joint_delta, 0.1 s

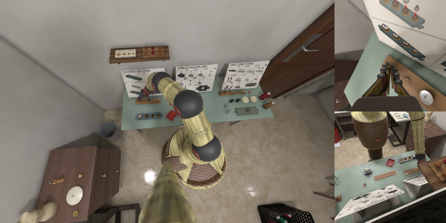R joints -23 53 52 47 70 29 -67, 625 386 47, 7 52 -85, 47 -77 -43, 1. Torso joints 413. Base. Camera 36 187 1128, 35 -6 -93, -17 -99 0

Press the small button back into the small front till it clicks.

R477490454563440444615499 B500500500
